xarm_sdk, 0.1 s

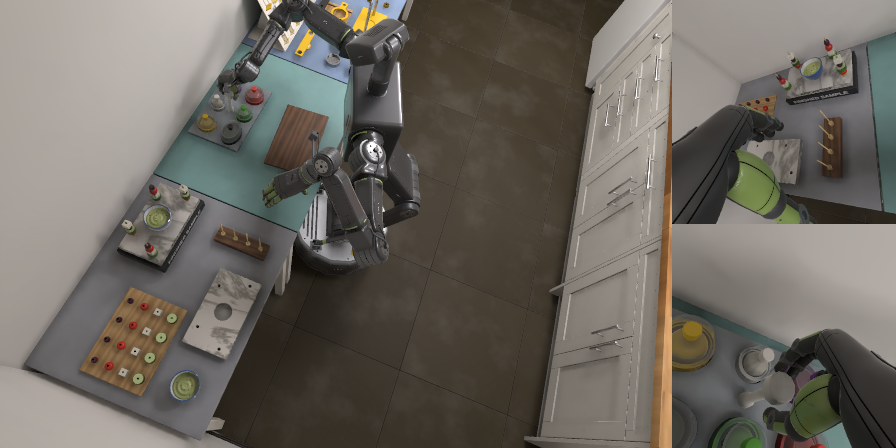R 551 -207 122, -2 0 -100, 82 -57 -1, 39, tips 15 20 124, 24 73 125, 6 73 125, -10 41 62, -21 39 58. L 292 369 387, 0 -1 -100, -98 -19 0, 96, tips 15 12 123, 21 -106 124, 4 -106 125, -13 -107 122, -28 -104 102. Base. Camera 278 1006 1593, -11 -41 -91, -99 -2 12
right.set_servo_cartesian([551.4, -206.9, 121.5, -179.2, 0.4, 55.2])
right.set_gripper_position(341)
right.move_thumb(14.8, 19.8, 124.4)
right.move_index(23.8, 73.3, 125.2)
right.move_middle(6.0, 73.3, 125.3)
right.move_ring(-10.0, 40.6, 62.4)
right.move_little(-21.3, 38.8, 57.8)
left.set_servo_cartesian([292.5, 368.6, 386.6, 179.8, -0.6, -78.8])
left.set_gripper_position(850)
left.move_thumb(15.0, 12.0, 123.1)
left.move_index(21.1, -105.7, 124.2)
left.move_middle(4.0, -106.2, 125.3)
left.move_ring(-12.6, -106.9, 121.5)
left.move_little(-28.2, -104.4, 102.2)
base.move(0.0, 0.0, 0.0)

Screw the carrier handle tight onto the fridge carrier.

right.set_servo_cartesian([551.2, -206.6, 121.4, -179.4, -0.5, 82.4])
right.set_gripper_position(337)
right.move_thumb(14.7, 19.8, 124.5)
right.move_index(23.8, 73.2, 125.2)
right.move_middle(5.9, 73.9, 125.3)
right.move_ring(-10.0, 40.6, 64.4)
right.move_little(-21.1, 39.2, 59.4)
left.set_servo_cartesian([292.5, 368.3, 386.2, 179.8, -0.5, -78.8])
base.move(0.0, 0.1, 0.0)
